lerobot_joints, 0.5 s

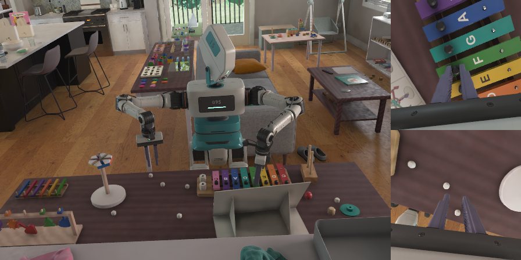R joints 115 65 -108 103 -79 92 26, 439 -350 889, 0 0 -100, 19 -98 0, 29. L joints 99 34 -105 80 106 -78 -61, 532 170 813, -3 -13 -99, -97 25 0, 17. Torso joints 248. Base. Camera 1961 -49 1830, -89 -4 -45, -1 100 -7
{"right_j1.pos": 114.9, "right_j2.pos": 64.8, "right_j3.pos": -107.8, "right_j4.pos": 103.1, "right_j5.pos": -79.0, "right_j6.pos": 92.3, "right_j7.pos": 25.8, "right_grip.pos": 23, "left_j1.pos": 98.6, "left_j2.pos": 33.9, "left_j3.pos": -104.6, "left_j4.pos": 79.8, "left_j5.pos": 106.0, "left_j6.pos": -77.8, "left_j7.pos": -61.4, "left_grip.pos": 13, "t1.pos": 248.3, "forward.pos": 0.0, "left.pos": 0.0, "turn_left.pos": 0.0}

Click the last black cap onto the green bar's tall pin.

{"right_j1.pos": 115.0, "right_j2.pos": 64.9, "right_j3.pos": -107.7, "right_j4.pos": 103.1, "right_j5.pos": -78.9, "right_j6.pos": 92.4, "right_j7.pos": 25.7, "right_grip.pos": 23, "left_j1.pos": 98.9, "left_j2.pos": 34.0, "left_j3.pos": -104.3, "left_j4.pos": 80.4, "left_j5.pos": 105.8, "left_j6.pos": -78.3, "left_j7.pos": -60.7, "left_grip.pos": 23, "t1.pos": 248.5, "forward.pos": 0.0, "left.pos": 0.0, "turn_left.pos": 0.0}
